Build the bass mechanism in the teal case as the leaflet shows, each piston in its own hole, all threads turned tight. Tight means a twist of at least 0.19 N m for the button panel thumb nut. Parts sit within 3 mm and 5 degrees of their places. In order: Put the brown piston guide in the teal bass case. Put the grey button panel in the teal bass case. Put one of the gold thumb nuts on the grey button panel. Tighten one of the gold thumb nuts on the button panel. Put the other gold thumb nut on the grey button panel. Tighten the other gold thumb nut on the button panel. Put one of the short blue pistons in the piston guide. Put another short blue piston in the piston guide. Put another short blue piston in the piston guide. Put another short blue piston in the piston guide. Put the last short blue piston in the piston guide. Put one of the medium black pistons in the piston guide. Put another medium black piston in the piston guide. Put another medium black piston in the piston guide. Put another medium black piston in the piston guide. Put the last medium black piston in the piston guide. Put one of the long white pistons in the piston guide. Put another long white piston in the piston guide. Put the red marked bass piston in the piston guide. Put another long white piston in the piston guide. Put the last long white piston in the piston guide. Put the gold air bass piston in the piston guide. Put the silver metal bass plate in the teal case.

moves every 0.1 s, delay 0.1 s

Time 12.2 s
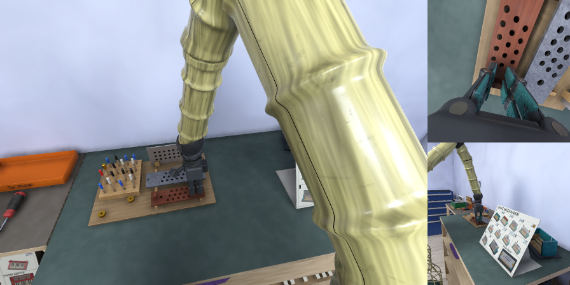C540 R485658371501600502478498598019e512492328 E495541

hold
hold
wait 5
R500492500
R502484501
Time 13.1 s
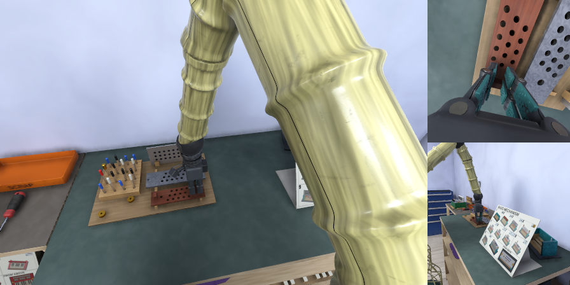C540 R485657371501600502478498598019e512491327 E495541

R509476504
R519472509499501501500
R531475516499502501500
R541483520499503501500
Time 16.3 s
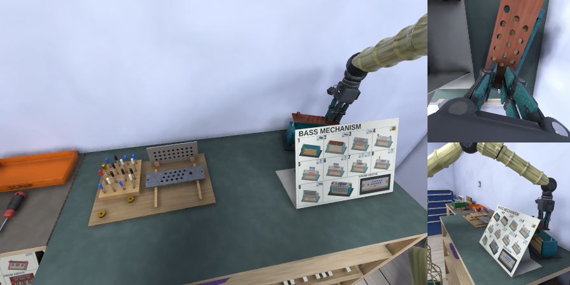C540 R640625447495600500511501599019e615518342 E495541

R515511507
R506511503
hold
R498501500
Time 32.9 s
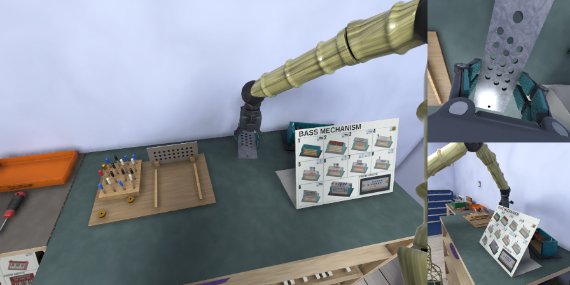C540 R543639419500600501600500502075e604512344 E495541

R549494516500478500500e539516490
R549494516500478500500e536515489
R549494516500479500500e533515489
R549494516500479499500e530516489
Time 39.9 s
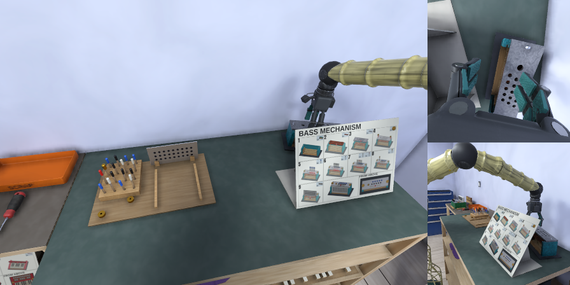C540 R606632439499600502524499597077e641534331 E495541

R439505474500507500496e489485503
R438506474499507500500e485486506
R438505474499507500496e482485508
R439506474500507500500e480486509
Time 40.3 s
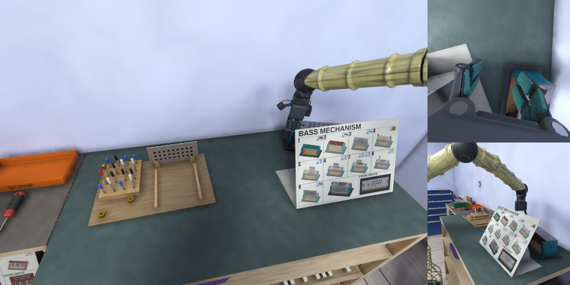C540 R579634427500600502534498594069e635526333 E495541

R439505474500507501496e477487511
R439505475500506501500e473486512
R438506475500506500497e469486514
R438506474499507500500e466487515
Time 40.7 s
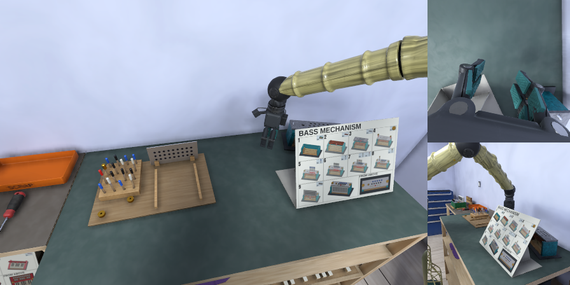C540 R553637415500600502543498590062e623520338 E495541

R439505474499507501496e464487515
R439505474500507501500e462488515
R439506474500507500496e459489515
R439507474500507500500e455490514
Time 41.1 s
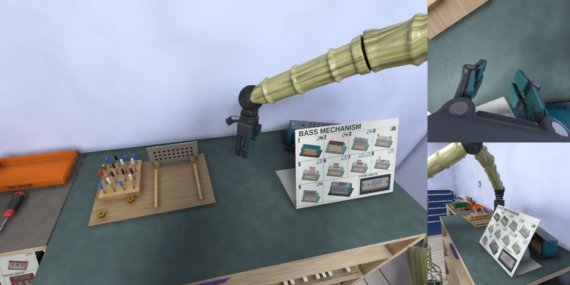C540 R530639405500600502552498585056e610515343 E495541

R439506475500506501497e454491513
R439505475500506501500e452492511
R439505474500507500496e449493510
R440506474500507500500e447494509
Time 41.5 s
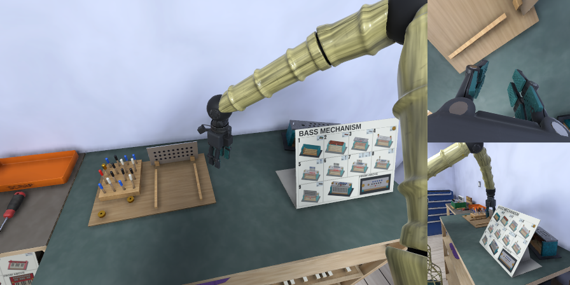C540 R500642392501600502561498579048e583510350 E495541

R440505475500507501496e447495506
R440505474500507501500e446497504
R439505474501506501497e445500503
R439505474501506500500e444500501
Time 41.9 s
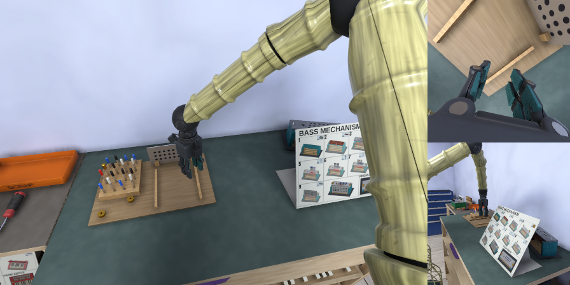C540 R474645380500600502569498572041e558508351 E495541

R440506474500507500496e444502498
R440506474500507501500e445504496
R439506474500507501497e445505494
R440506474500506501500e446507492
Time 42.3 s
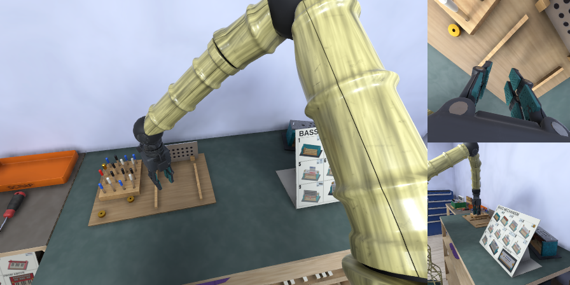C540 R451648370501600502576498565035e539509350 E495541

R442508475500506501500e449509491
R453512480500505501500e456512492
R465516485500504501500e464514494
R480517491e477513498
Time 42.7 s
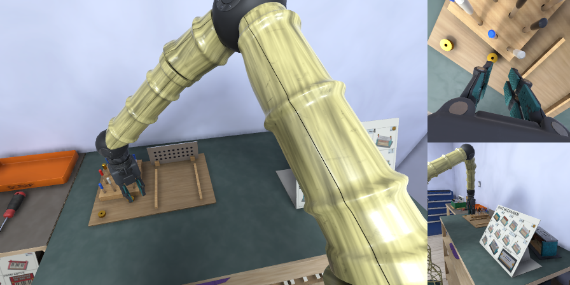C540 R427653359501600502582498558034e513515346 E495541

R492514496501501500497e488509500
R498508499e496505501
Re500501501
R500499501500500501500
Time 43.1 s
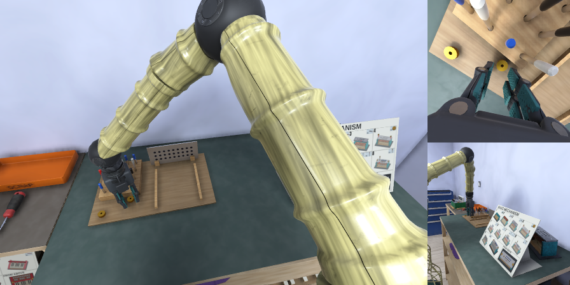C540 R425657358501600502582498557031e510517346 E495541

hold
R501500500
hold
R500500500
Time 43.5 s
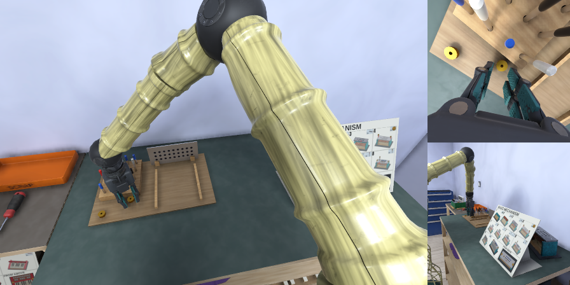C540 R425657358500600502582499557031e510517346 E495541

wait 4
R501500500
hold
hold
hold
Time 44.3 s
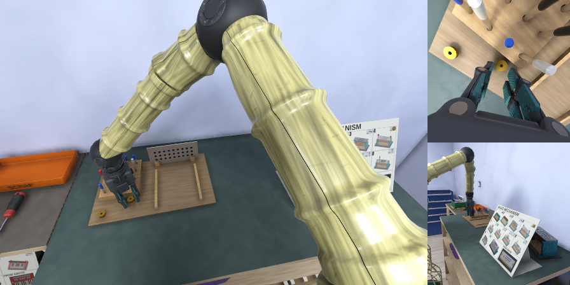C540 R425658358500600502582499557031e510517346 E495541

R500503500500501500500
R500506500500503499500
R500508500500503499500
R500509500500503500500
R500509499
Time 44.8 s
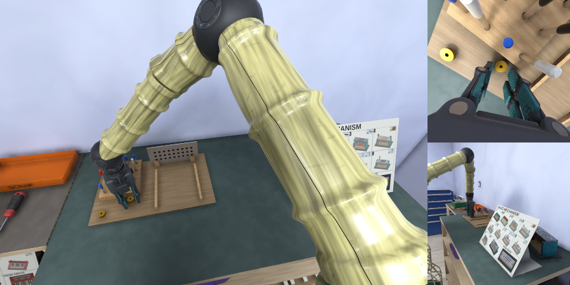C540 R425660358501600502584498554031e508519346 E495541

R500506499
hold
R500500500
R500500500500500500479
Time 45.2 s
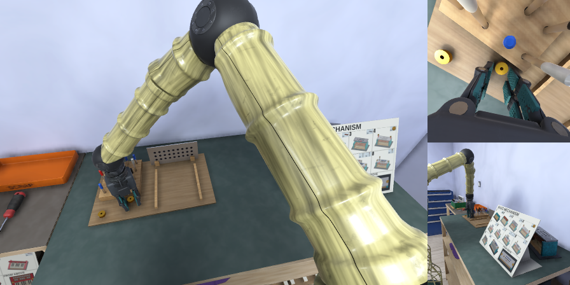C540 R425663358501600502585498553031e507520346 E495541

hold
hold
hold
hold
hold
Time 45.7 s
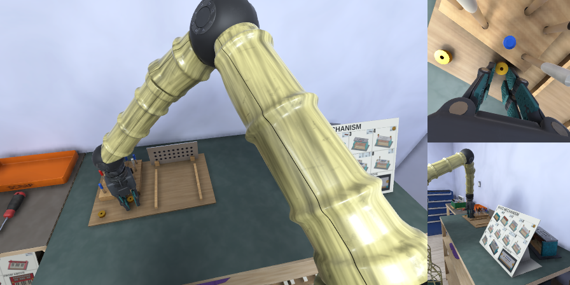C540 R425663358501600502585498553024e507520346 E495541

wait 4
R500496500
R501491500
R502482501
R504475502
R513474507499498500500
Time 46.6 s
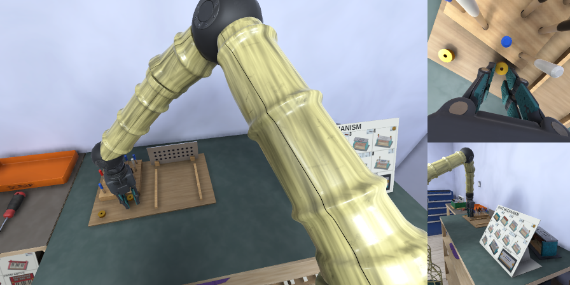C540 R426657358501600502585498553024e510515344 E495541

R524477513499496500500e532488506
R536483519499495500500e540491509
R543489524500494500500e543494510
R546493525500494500500e545496510
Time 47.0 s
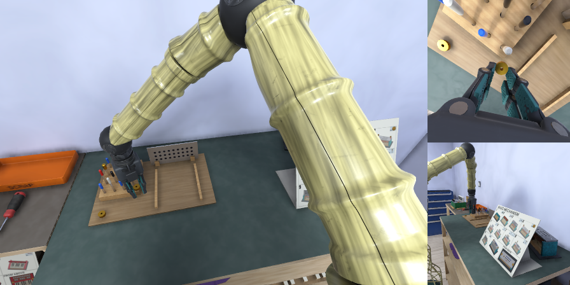C540 R435649364500600502582499557024e522511347 E495541

R547493525500493499500e545497508
R548493525500493499500e545498507
R547493525500494499500e545498505
R547493525499493500500
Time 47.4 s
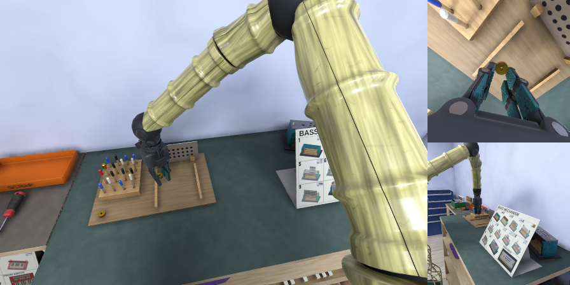C540 R458645377500600502575498566024e547509351 E495541

R546494525500493500500
R547493525500494500500e543502501
R547493524500494499500e544503500
R547493524500493499500e543505499
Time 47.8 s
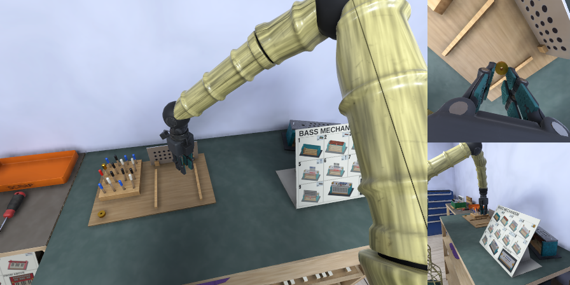C540 R476642386500600502569499573024e563510352 E495541

R546493525500493500500
R546493525500493500500
R546493525500494499500e539506495
R547493524500494499500
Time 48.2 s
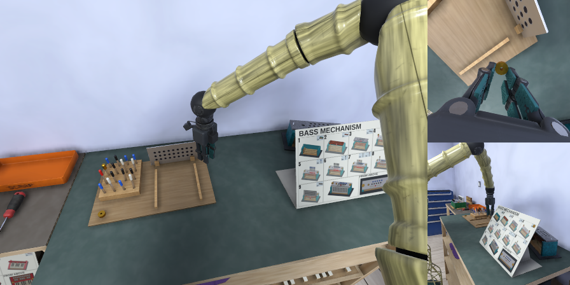C540 R496639398500600502560499580024e581512351 E495541

R547494524500493500500
R546493525500493500500e536509492
R546492525500493500500e534511493
R546493525500493500500e531510492
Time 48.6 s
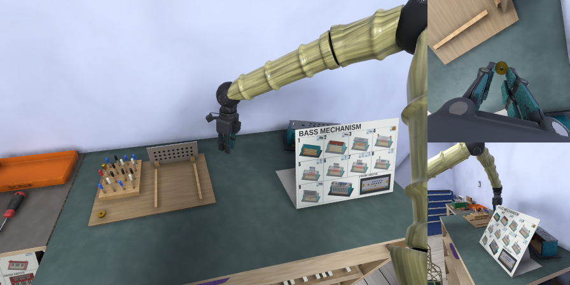C540 R520636410500600501551499586024e603517348 E495541

R546493525500494500500e529510492
R546493524500494499500e527510492
R547493524500493499500e525509492
R546493524500493500500e523510493
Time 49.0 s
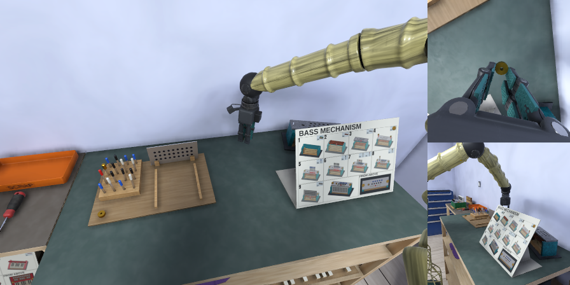C540 R540632422500600501542499591024e615521344 E495541

R546493525500494500500e521511493
R546493525500494500500e519512494
R546493525500493499500e517512495
R546493524501493499500
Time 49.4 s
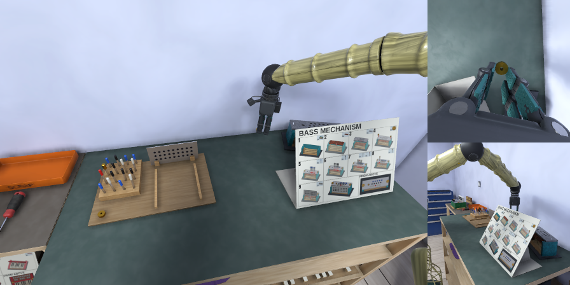C540 R561629433499600500532500595024e624527342 E495541

R545493524501493500500
R545493524500494500500
R545493525500494500500e508513500
R545494525501493500500e508515501
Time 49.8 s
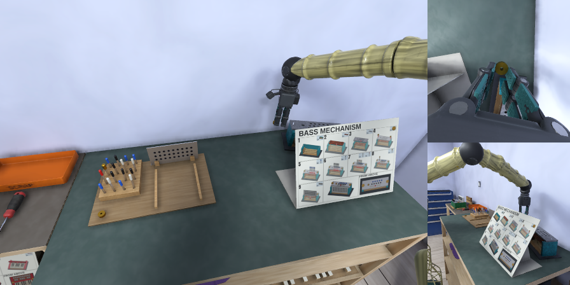C540 R578627443499600500524500597024e627530341 E495541

R543497523501493499500e505515503
R535503518501495499500
R524508513500497500500
R513511508500498500500
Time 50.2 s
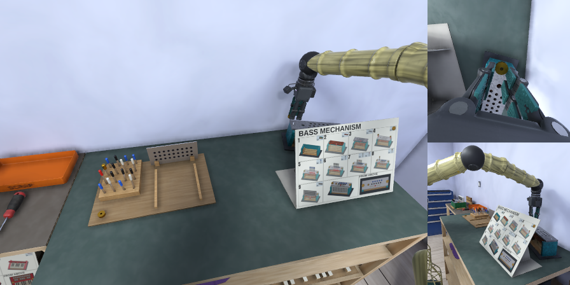C540 R598627454499600501514500599024e629539343 E495541

R504511503501499499500
R500506500
hold
hold
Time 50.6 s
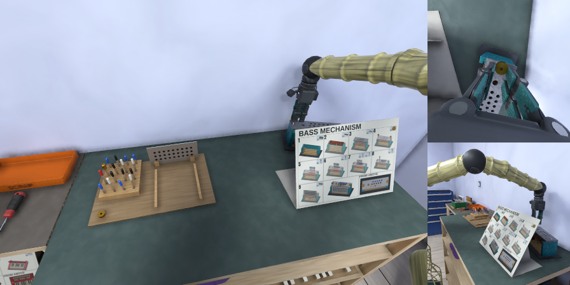C540 R601631456500600501512499599024e629540344 E495541

hold
hold
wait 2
R498499499
hold
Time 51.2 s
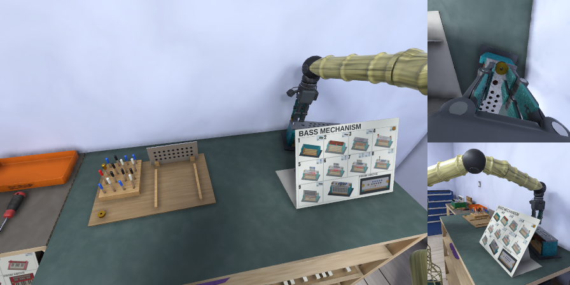C540 R601631455500600501513499599024e629540344 E495541

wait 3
R500500500
R502501500
R503502500501500500500
R503503500
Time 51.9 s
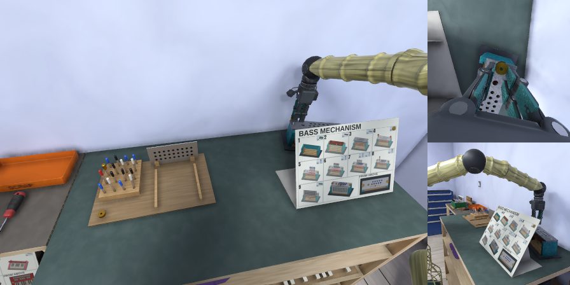C540 R601631456500600501513499599024e629540344 E495541

R502503499501500500500
R501503499501500500500
R501503500
R501504500
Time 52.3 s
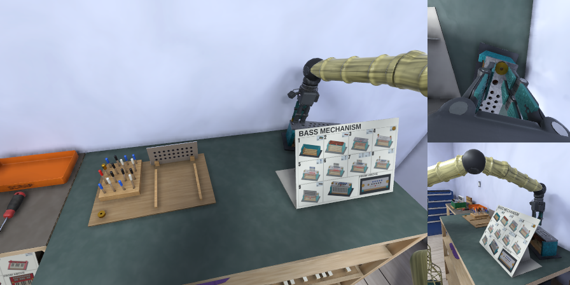C540 R602633456500600503512497599024e630541343 E495541

R500504500
R499504499
R499504499
R499505500
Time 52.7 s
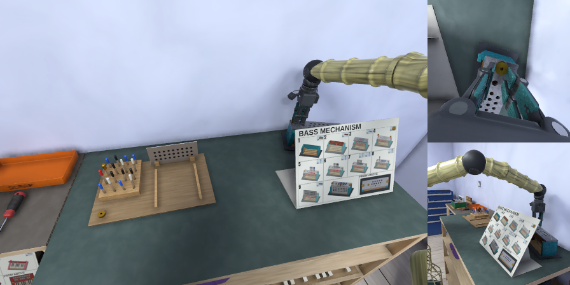C540 R602635456500600503512497599024e630542343 E495541

R499503500
R499502500501500500500
hold
hold
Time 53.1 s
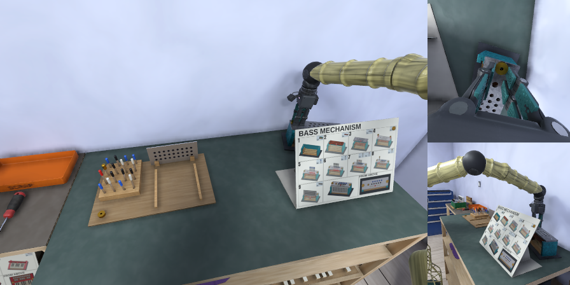C540 R602636456500600503512497599024e630542344 E495541

R499501500500500500510
hold
hold
hold
